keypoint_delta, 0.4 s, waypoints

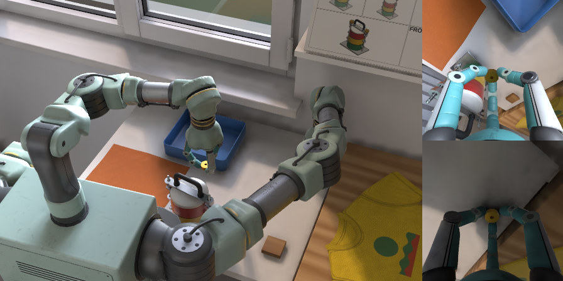R 259 1190 1097, 0 100 0, 90 0 -44, 30, tips 0 -22 147, 20 11 147, -20 11 147. L -56 1076 1003, 0 100 0, 66 0 76, 19, tips 0 17 146, 17 -9 146, -15 -9 146. Base. Camera 1205, -3 70 71, 100 4 0

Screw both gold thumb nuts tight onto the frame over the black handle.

R500500500520500491480500510t500507500i494497500m506497500 L501500500489500489507500511t500490495i488508494m511506494 B500500500
